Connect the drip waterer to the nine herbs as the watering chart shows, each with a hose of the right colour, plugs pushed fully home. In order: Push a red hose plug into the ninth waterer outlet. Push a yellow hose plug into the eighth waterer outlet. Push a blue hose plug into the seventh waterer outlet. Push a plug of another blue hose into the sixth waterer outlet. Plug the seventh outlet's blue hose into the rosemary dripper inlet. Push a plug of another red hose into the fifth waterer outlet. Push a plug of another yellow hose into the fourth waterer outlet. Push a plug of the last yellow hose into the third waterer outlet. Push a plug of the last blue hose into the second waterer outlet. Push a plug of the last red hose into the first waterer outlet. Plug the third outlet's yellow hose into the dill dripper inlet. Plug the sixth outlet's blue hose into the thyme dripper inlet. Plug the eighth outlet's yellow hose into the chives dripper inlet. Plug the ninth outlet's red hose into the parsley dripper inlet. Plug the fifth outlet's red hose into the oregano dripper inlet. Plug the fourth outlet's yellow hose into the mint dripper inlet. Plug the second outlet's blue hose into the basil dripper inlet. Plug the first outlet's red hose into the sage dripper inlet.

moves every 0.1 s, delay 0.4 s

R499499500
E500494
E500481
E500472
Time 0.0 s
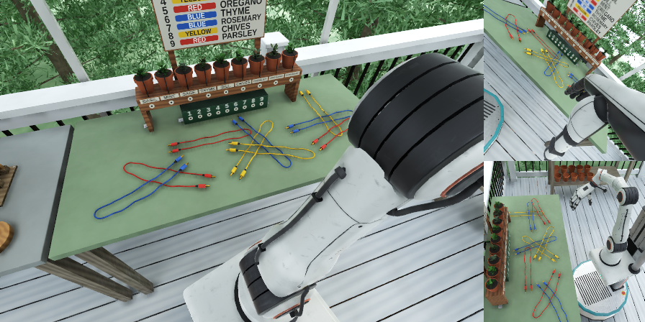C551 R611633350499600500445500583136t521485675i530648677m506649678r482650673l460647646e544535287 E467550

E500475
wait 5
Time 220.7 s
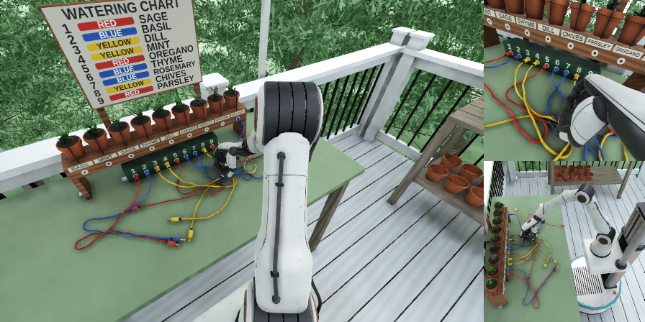C544 R479680414468592477443501582004t526549654i525587657m509562605r486557594l470556584e521551330 E467544

R502503496
R501495497t490487506
R503489499t492491505
R512488502500497502500t501503499
R523489505499495503500t508512495
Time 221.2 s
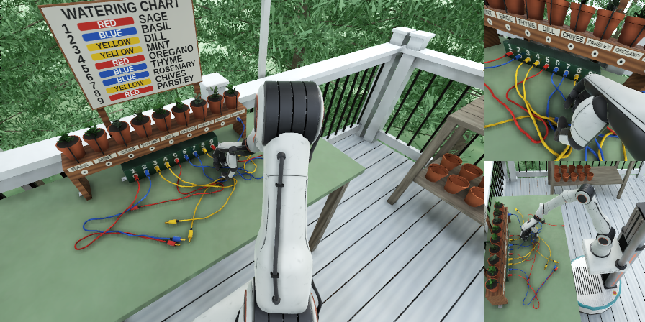C544 R479679414469592477443501582013t523541656i525589657m509562605r486557594l470556584e521551329 E467544

R528492506498495504500t508512495
R527493506497495503500t505507496
R516496503t502503498
R505499500
R500499499
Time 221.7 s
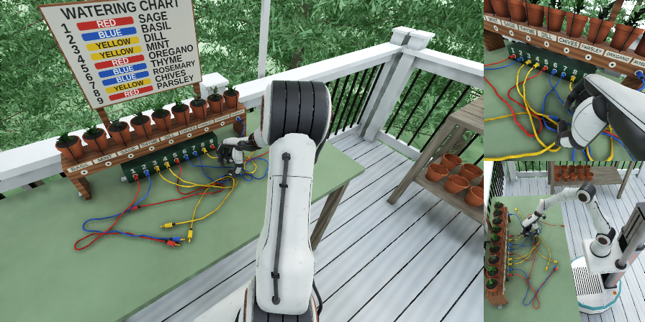C544 R486674415467591474439500579015t521539657i525589657m509562605r486557594l470556584e524550328 E467544

hold
hold
hold
R500487499
R500475499
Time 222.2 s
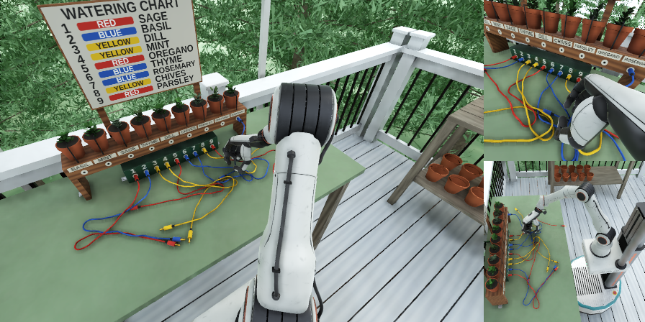C544 R491673416467590471436501577010t524544655i525589657m509562605r486557594l470556584e527553331 E467544

R498468497
R495467495
R490463492500504500500
R485461488500509501500
R481462484500511500500
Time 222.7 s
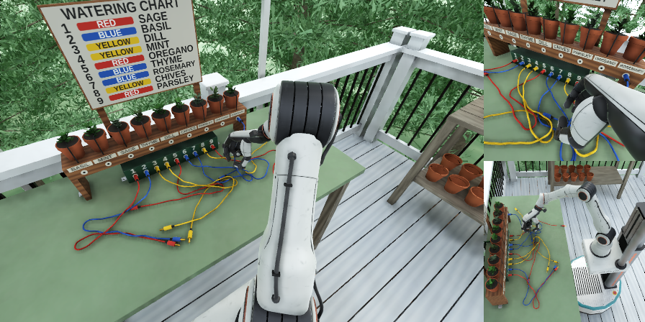C544 R491666416467590471436501577010t524544655i525589657m509562605r486557594l470556584e527551328 E467544

R478465482500511500500
R473474479500511500500
R468483475499511500500
R466492473500511500500
R465497472500511500500
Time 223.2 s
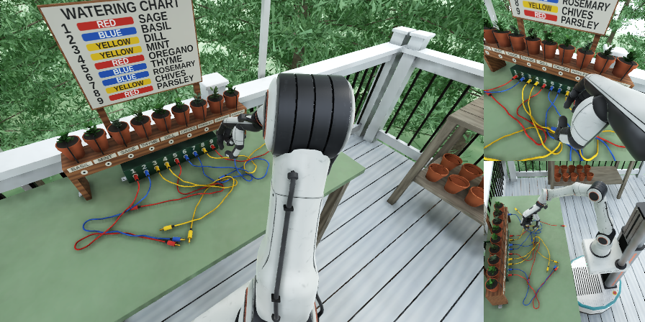C544 R484646411463590477447500585010t524544655i525589657m509562605r486557594l470556584e523541312 E467544

R465499472500510500500
R467499475500509500500
R480499484500506500500
R494499495
R500500500500500501500
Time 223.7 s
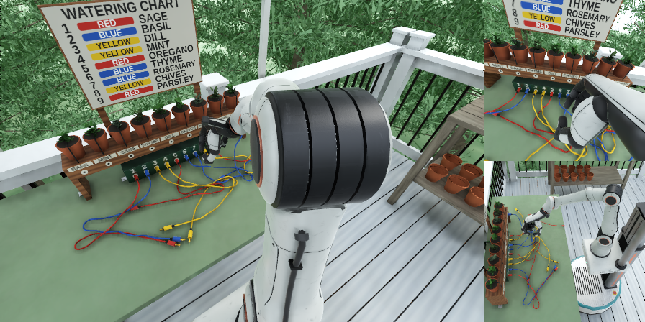C544 R466639397459590485467501595010t524544655i525589657m509562605r486557594l470556584e519534289 E467544

hold
hold
R501499500
B494506500
B484516500
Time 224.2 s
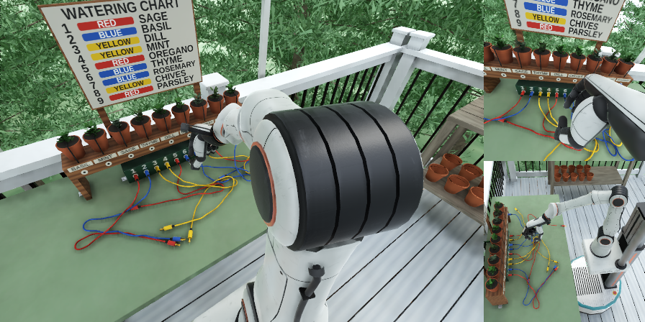C544 R458640392458590488475501597010t524544655i525589657m509562605r486557594l470556584e519533280 E467544

B473525500
B465533499
B460538499
B460538500
B462536500
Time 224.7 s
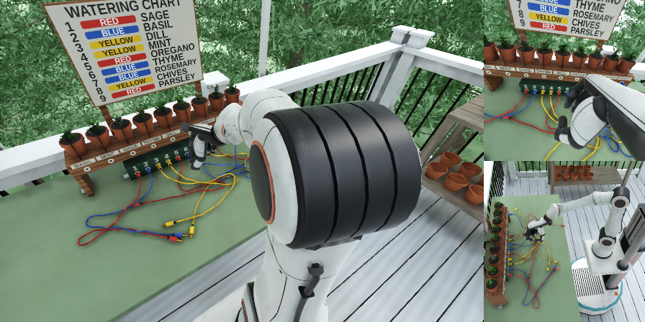C544 R458640392458590488474501597010t524544655i525589657m509562605r486557594l470556584e520533282 E467544

B470529499
B478521499
B489510500
hold
hold
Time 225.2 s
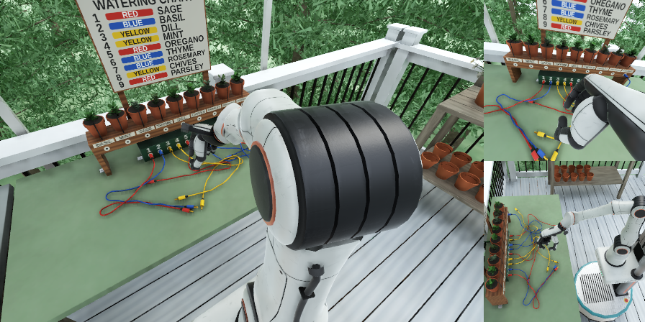C544 R458639392458590488474500597010t524544655i525589657m509562605r486557594l470556584e519533281 E467544

hold
hold
hold
hold
R500521500
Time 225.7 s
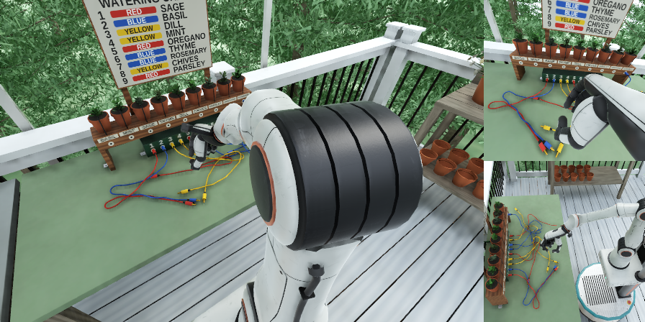C544 R458639392458590488474501597010t524544655i525589657m509562605r486557594l470556584e519533280 E467544

R499543500
R499553499
R500550499
R500551499
R500547499
R501528499
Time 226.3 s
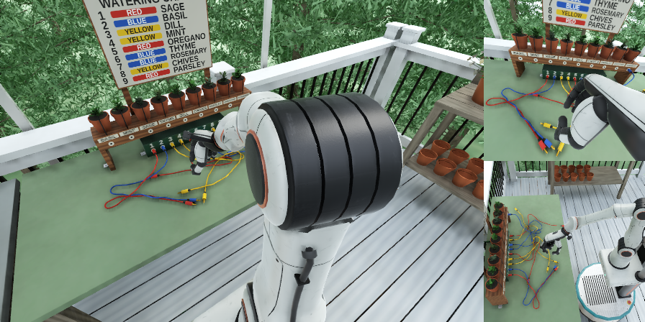C544 R458646392458590488474501597010t524544655i525589657m509562605r486557594l470556584e518534286 E467544

R501509499
hold
hold
R489504499500498500500
R478509498500496500500
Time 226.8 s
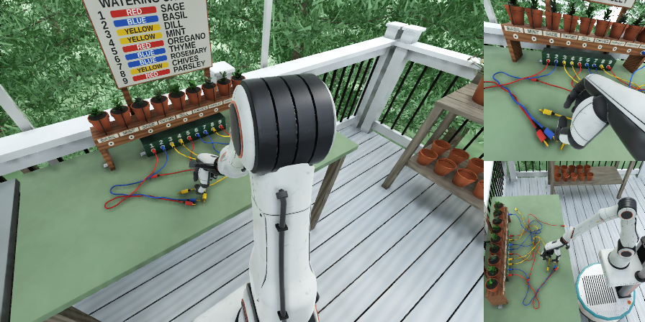C544 R458673392458590487474501597010t524544655i525589657m509562605r486557594l470556584e514538303 E467544

R475512497500496499500
R477511497501497500500
R485510498501498500500
R496508499
R501506499
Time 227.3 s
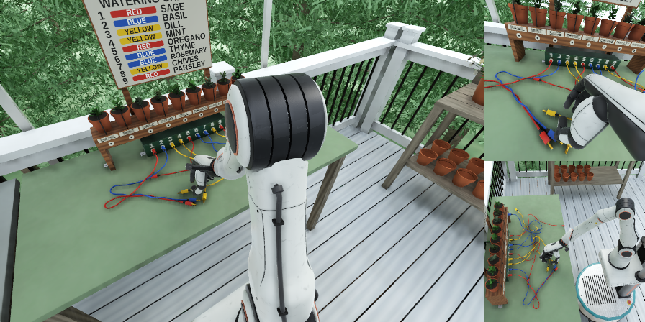C544 R453675391458590487471501596010t524544655i525589657m509562605r486557594l470556584e512539306 E467544

R501503501500501501500
R500501504500504501500
R499501507500506500500
R498502509500507500500
R499503509500506500500
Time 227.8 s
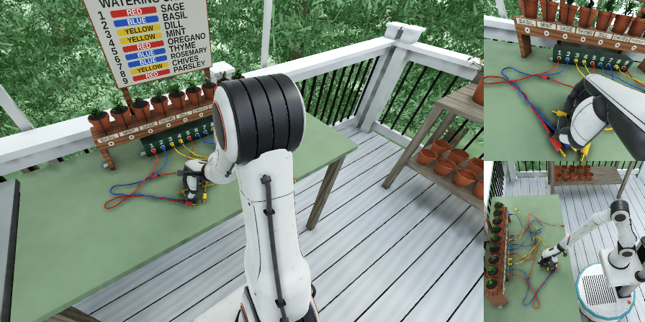C544 R447681391460590486468501595010t524544655i525589657m509562605r486557594l470556584e508542311 E467544

R500504505501503500500
R500505500t499501500
hold
hold
hold
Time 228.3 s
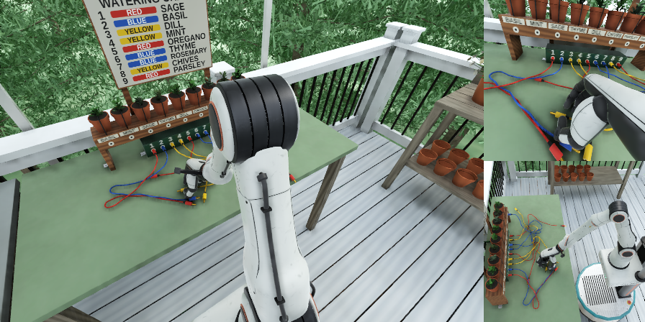C544 R446682395458590489478502597010t525544655i525589657m509562605r486557594l470556584e507543313 E467544

R501496500
R500492500
R498493499
R497497499
R498503499
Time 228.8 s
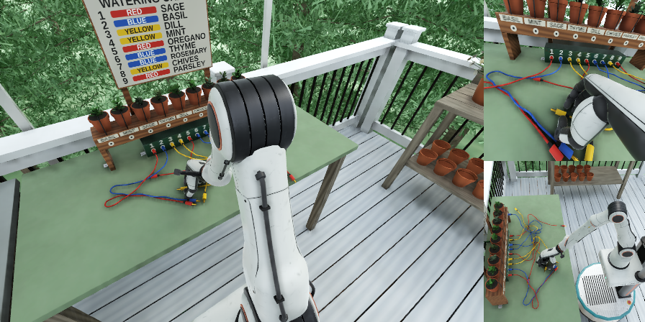C544 R446683395457590490478501598009t525545654i525589656m509562605r486557594l470556584e506543313 E467544

R500506500
R501505500
hold
hold
Rt500499500
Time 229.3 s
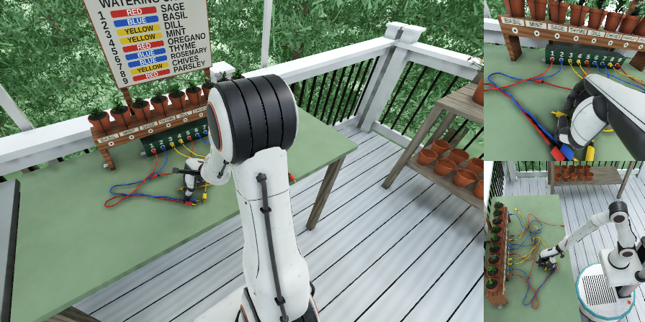C544 R445681395458590490478500598009t524545654i525589657m509562605r486557594l470556584e506543312 E467544

hold
Rt500501500i500498500
Rt500504500i501495500
Rt500505500
Ri501495500
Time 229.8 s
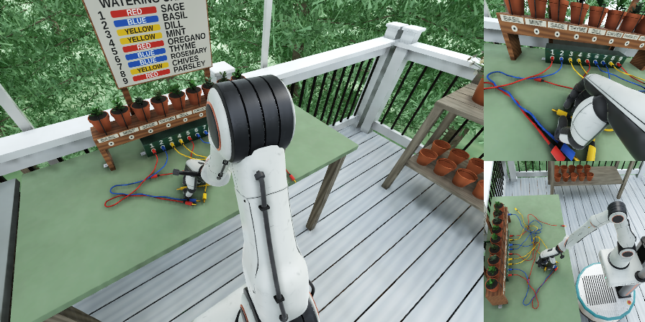C544 R445683395457590490478500598009t524545654i525589656m509562605r486557594l470556584e506543313 E467544

Ri500495500
Rt499502500i500495500
Rt500499500i499500500
Rt500500499i500499499m500500499r500500499
R500500499t500502499i501497498m500500496r500500496l501500496
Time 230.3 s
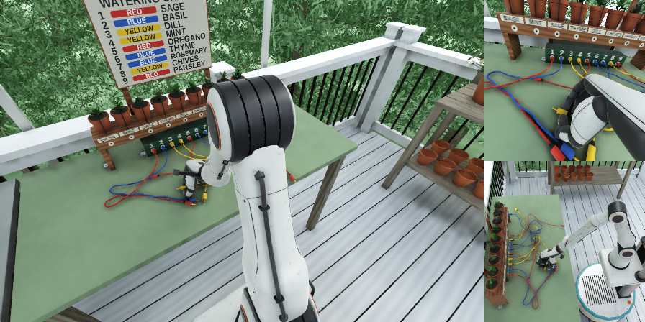C544 R445683395458590490478500598003t525549654i526584656m509562605r486557594l470556584e506543313 E467544

Rm500499495r500500496
Rt500503499i500497499m500500495r500500496l501501496
Rt500502500i500498500m500500495r500500496l501501496
Ri500499500m500500496r500501496l500501497
Ri500498499m500501498
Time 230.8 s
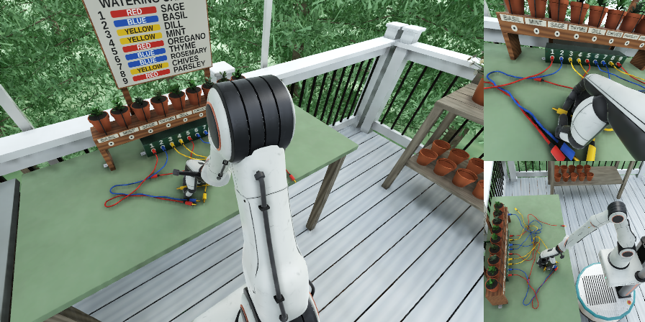C544 R445683395458590490478500598001t525549654i526581656m509562605r486557593l470556584e506543313 E467544

R500496500t501505498i501495497r499502499
R500492500t501509497i502492496m500501498r499502498l500501499
R501488500t501510496i502491495m500501496r499501497l500501497
R501485499t501510496i501490496m500500496r500501496
R495480493499500503500m500501496l500501497
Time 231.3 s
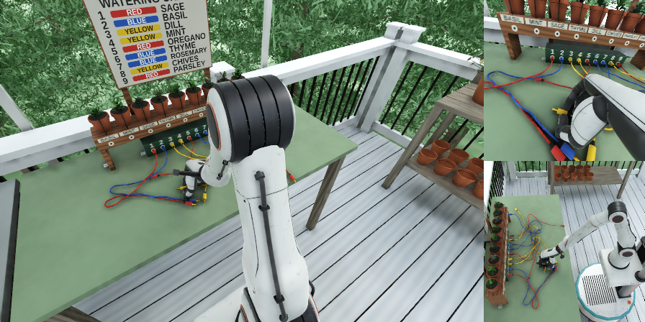C544 R445683395458590490478500598000t525549654i526580656m509562596r486557586l470557577e506543313 E467544

R486474485498500507500m500501497r500501497
R478478477498500509500t502511496i502490495r500502498
R471489470498499509500t502513494i502487493
R467496466498499508500t503516493i503485491l501500499
R468496468498500507500t503518492i504483490
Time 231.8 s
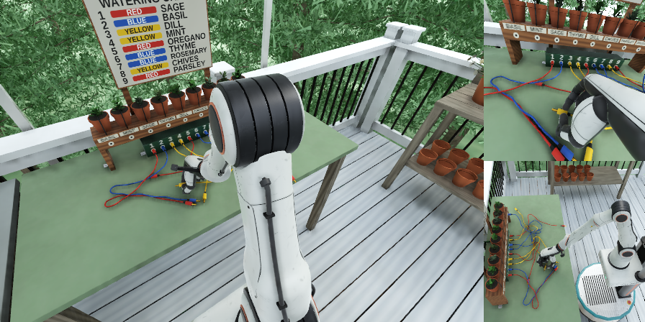C544 R444676394456589490478501598000t524551654i526579656m509563591r486559582l469558574e508540308 E467544

R473489479499500506500t503520490i504481488
R481481496t504521489i505479487
R495475515r499500499
R508474529
R516476535500499498500i504480488m500500499
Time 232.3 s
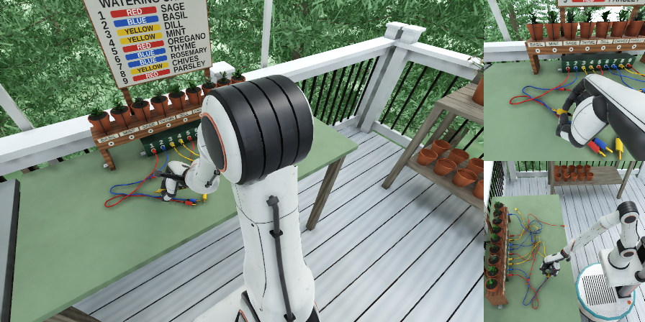C544 R428669378443581487479501598000t524552654i526579656m509564589r486561580l469559572e507538300 E467544

R516477535501500496500t503516492i503484491m500501498r500501499l500501499
R515478533501500495500t503514494i503487493
R513480530501500494500t503516492i503485491
R513483529502500493500
R509502520502500491500t502513494i502488493
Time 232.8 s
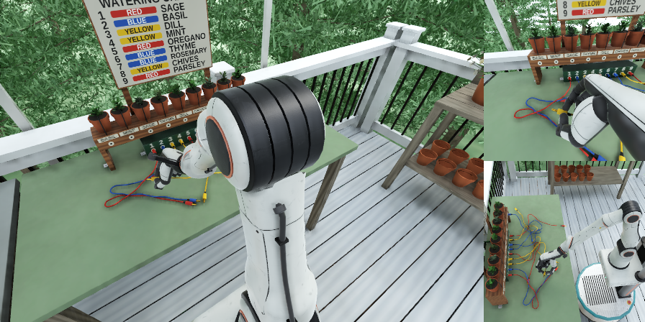C544 R426657387442580487478500598000t524552654i526579656m509564589r485561579l469559572e509537297 E467544

R505522511502500490500t502509496i502491495
R501521504502501494500t502511495i502489494m500500501
R501508500502501498500t503514493i503486492l501500501
Rt503516492i503484491m500499501
Rt502513494i502487493m500500499
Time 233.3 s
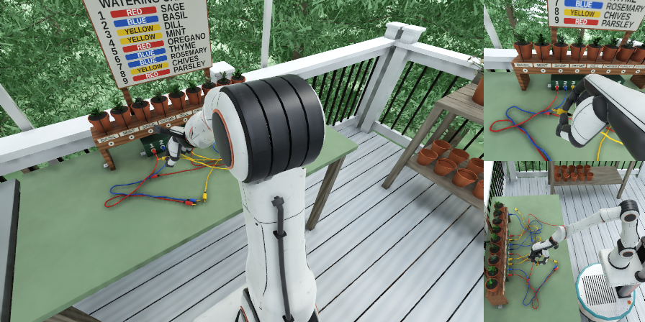C544 R432649403451586488478501598000t524552654i526579656m509565588r486561579l468560571e509538301 E467544

Rt502509496i502491495m500500499
B503497500
Rm500500501 B512489500
B523478500
B532469500
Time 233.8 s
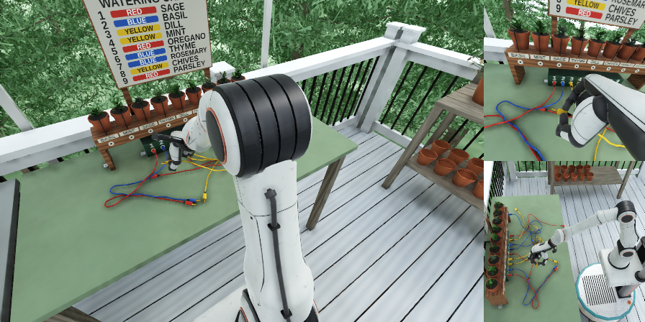C544 R434656404457590490478500598000t524551654i526579656m509564588r486562579l469560572e508539303 E467544

B538464499
B540462499
B537464500
B532469500
B525476500
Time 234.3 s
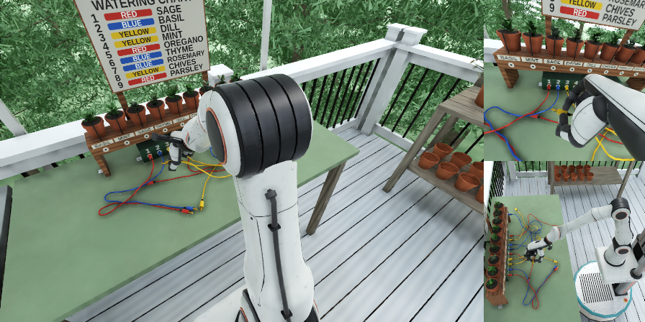C544 R434656405458590491479500598000t525551654i526579657m509565588r486562579l469560572e508539304 E467544

B514486500
hold
Rt502511495i502489494
Rt502509496i502491495
hold
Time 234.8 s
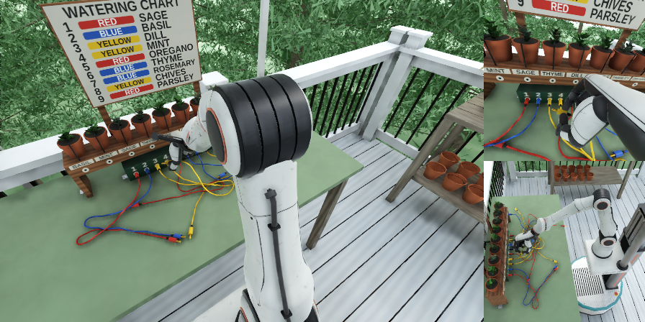C544 R434656404457590490478501598000t525551654i526579657m509565589r486562579l469560572e508539302 E467544

hold
hold
hold
R501499499499502499500
R502498499498505497500
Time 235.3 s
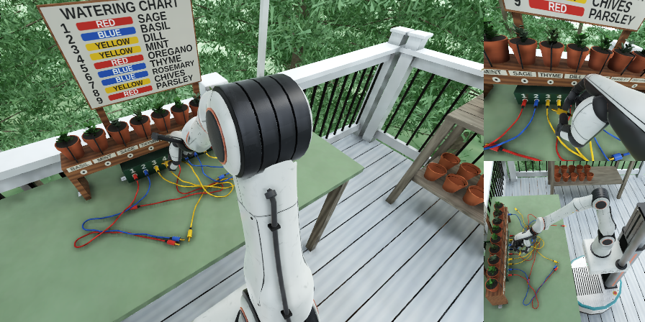C544 R434656404458590490478500598000t525551654i527579657m509565589r486562579l469560572e508539303 E467544

R501496500499506497500t502511495i501489494
R501496500499506497500t502513494i501487492
R501497500499506497500t502515493i502485491
R501497500499505497500t503517492i504483490
R501496500498505497500t503519490i504482488
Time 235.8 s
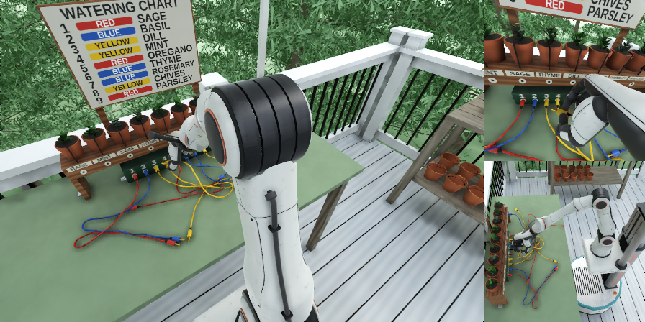C544 R434656404459591491483503599000t525551654i527579657m509565589r486562579l469560572e508539303 E467544

R501496500498506497500t504522489i505480487
R502495501498508496500
R503495500498510496500t504522489i505479487
R503495501498511496500
R502495502498511496500
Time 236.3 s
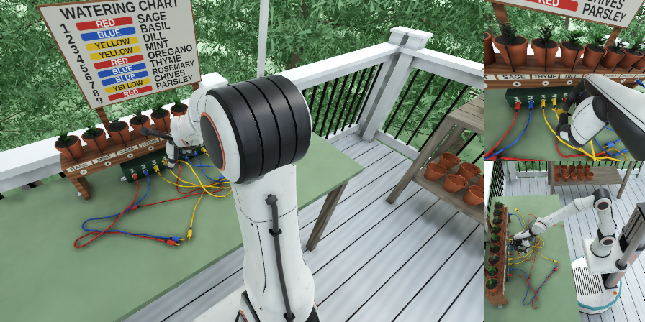C544 R434654405463593492494506600000t525552654i526579656m509565589r486562579l469560572e507538301 E467544

R502494501498515495500
R504491501498521495500
R504489502501524497500
R504490502504525498500
R503492502508525498500
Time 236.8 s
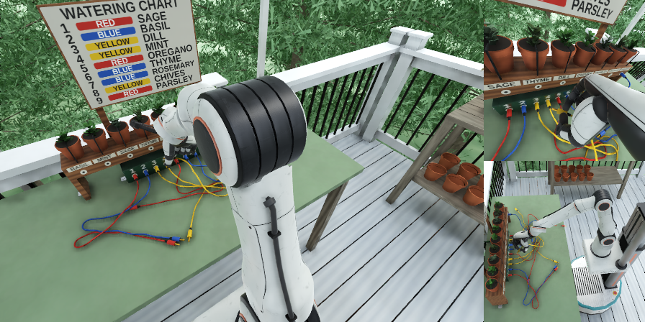C544 R436652406469595495515510598000t525552654i526579656m509565589r486562579l469560572e505538300 E467544

R502494503511523498500
R500499503513522498500
R497504504515521497500
R493509507514518496500
R491514511512515496500
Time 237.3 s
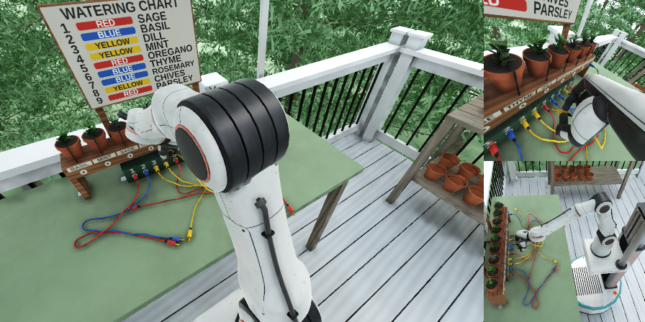C544 R438647409475595516557501582000t525552654i526579656m509565589r486562579l469560572e501539299 E467544

R493512508508510497500
R498507503504504499500
Rt503522489
R502500499t503520490i504481489
Rt502515493i503485492m500500499l500500499
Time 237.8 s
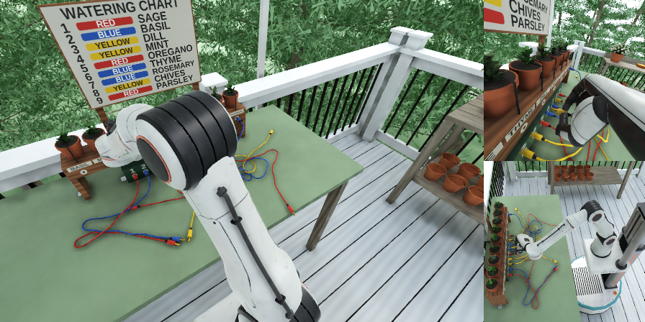C544 R436650415490588546580480556000t525552654i526579656m509565589r486562579l469560572e487545305 E467544

R502499503498501499500t502511495i502489494m500500498r500501498
R503499508496503498500t502510496i502490495m500500499r500500499
R503500511495504497500i502489494m500500501l501500500
R503500511495504497500r499500501l501500501
R501499510497502498500t502512495i503488493
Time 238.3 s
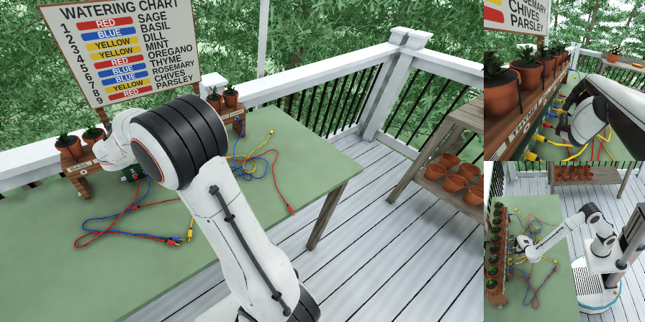C544 R435651415491587548581479554000t525552654i526579656m509565588r486562579l468560571e484548307 E467544

R498499509
R497499507500500500500t502513494i503487492
R497499505t502510496i501489494
R498498504
R499498503
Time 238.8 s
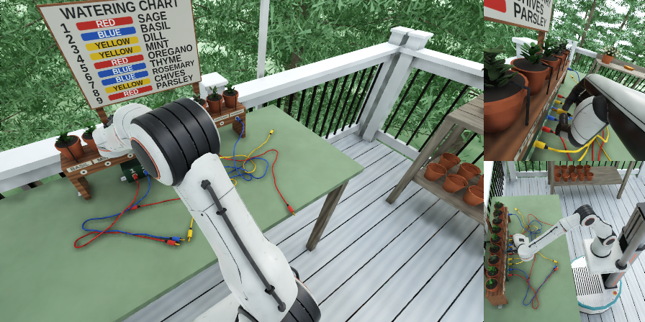C544 R436651421498591541583479551000t525552654i527579657m509565588r485562579l468560572e481552312 E467544

R499498503l501499500
R498498503t503513494i502487493
R497499504t503515493i502485491
R497499505t504518492i503482490
R497499505t505520490i504481488
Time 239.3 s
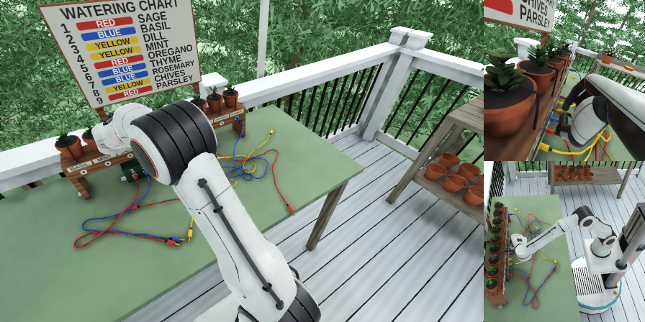C544 R434651423498591541583479551000t525551654i527579657m509565588r485562579l468560572e479554314 E467544

R497499506t507522489i505479487
R498500504t506522488
hold
hold
R501499500t505520490i504481489
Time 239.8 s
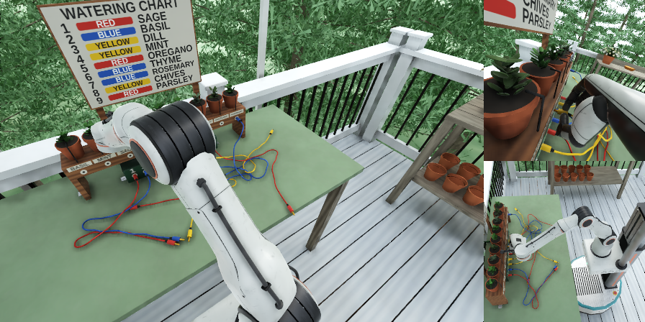C544 R433650425498591541584479551000t524552654i526579656m509565588r485562579l469559572e478554314 E467544

Rt502509496i502491496
Rt500499500i500499500l500500501
R501499499i500501500l500500501
R504500495502499501500t500499500i499502500l501500500
R507500491504497503500t500498499i500502499l501500500
R509500489505496503500t500496499i500504499
